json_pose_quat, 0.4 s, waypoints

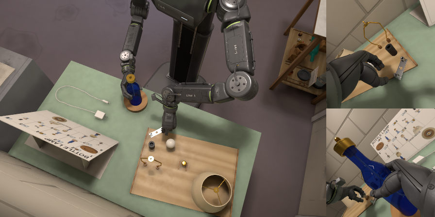R 434 -2 133, 24 97 -3, 97 -24 1, 47, tips 13 7 105, 18 67 105, 3 67 106, -11 69 103, -23 76 91. L 482 206 76, 0 -1 -100, -87 -49 0, 27, tips 13 -20 104, 20 -59 105, 5 -59 104, -8 -34 56, -18 -32 50. Base. Camera 789 371 1126, -33 -20 -92, -56 83 2
{"right": {"position": [0.434, -0.002, 0.133], "rotation": [0.428, -0.564, -0.446, -0.548], "gripper": 0.047, "thumb": [0.013, 0.007, 0.105], "index": [0.018, 0.067, 0.105], "middle": [0.003, 0.067, 0.106], "ring": [-0.011, 0.069, 0.103], "little": [-0.023, 0.076, 0.091]}, "left": {"position": [0.482, 0.206, 0.076], "rotation": [0.002, 0.862, -0.506, 0.004], "gripper": 0.027, "thumb": [0.013, -0.020, 0.104], "index": [0.020, -0.059, 0.105], "middle": [0.005, -0.059, 0.104], "ring": [-0.008, -0.034, 0.056], "little": [-0.018, -0.032, 0.050]}, "base": [0.000, 0.000, 0.000]}

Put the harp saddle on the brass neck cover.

{"right": {"position": [0.435, -0.002, 0.133], "rotation": [0.430, -0.563, -0.448, -0.546], "gripper": 0.033, "thumb": [0.011, 0.037, 0.101], "index": [0.017, 0.049, 0.102], "middle": [0.003, 0.056, 0.103], "ring": [-0.010, 0.062, 0.102], "little": [-0.023, 0.074, 0.092]}, "left": {"position": [0.476, 0.206, 0.075], "rotation": [0.004, 0.868, -0.496, -0.002], "gripper": 0.028, "thumb": [0.013, -0.018, 0.105], "index": [0.020, -0.060, 0.106], "middle": [0.005, -0.060, 0.105], "ring": [-0.008, -0.034, 0.055], "little": [-0.018, -0.033, 0.050]}}
